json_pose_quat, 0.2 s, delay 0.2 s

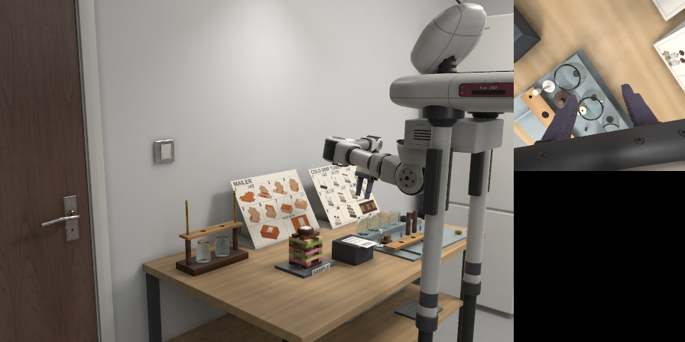R 672 -393 973, 8 18 -98, 90 -44 0, 60. Base. Camera -399 1339 1419, 69 -70 -17, -71 -70 -1
{"arm": {"position": [0.672, -0.393, 0.973], "rotation": [0.056, -0.843, -0.529, -0.084], "gripper": 0.060}, "base": [0.000, 0.000, 0.000]}

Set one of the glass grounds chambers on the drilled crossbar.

{"arm": {"position": [0.628, -0.475, 0.933], "rotation": [0.051, -0.861, -0.499, -0.089]}}
